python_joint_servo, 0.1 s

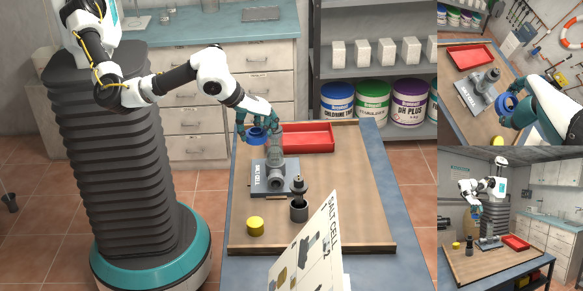R joints 32 57 77 69 -81 -28, 495 -558 242, 0 0 -100, 95 32 0, 51, tips 15 13 125, 24 78 126, 6 79 126, -10 43 56, -22 42 51. Torso joints 436. Base. Camera 439 -1656 949, -3 83 -56, 99 -2 -10
arm.servo_j([0.558, 0.994, 1.341, 1.204, -1.422, -0.490])
arm.gripper.move(0.051)
arm.move_thumb(0.015, 0.013, 0.125)
arm.move_index(0.024, 0.078, 0.126)
arm.move_middle(0.006, 0.079, 0.126)
arm.move_ring(-0.010, 0.043, 0.056)
arm.move_little(-0.022, 0.042, 0.051)
torso.move(0.436)
base.move(0.000, 0.000, 0.000)

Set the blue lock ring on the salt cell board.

arm.servo_j([0.432, 1.036, 1.416, 1.163, -1.297, -0.293])
arm.gripper.move(0.036)
arm.move_thumb(0.016, 0.032, 0.122)
arm.move_index(0.023, 0.069, 0.125)
arm.move_middle(0.007, 0.070, 0.124)
arm.move_little(-0.021, 0.041, 0.051)
